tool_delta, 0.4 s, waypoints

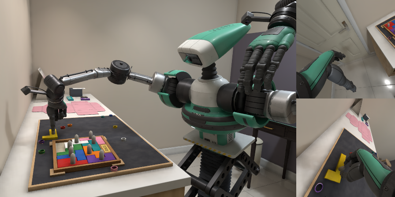R -402 289 929, 0 100 0, -32 0 95, 13, tips 15 27 124, 16 67 125, 7 44 74, -10 40 66, -21 39 60. L 245 40 491, 0 100 0, 77 0 63, 96, tips 15 12 123, 21 -106 124, 4 -106 125, -13 -107 122, -28 -104 102. Base. Camera 348, 1 16 99, 100 -4 0

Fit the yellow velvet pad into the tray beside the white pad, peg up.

R500500516500500500490t500508500i500494500m500500500r500500499l500500500 L501500500500500500500 B500500500
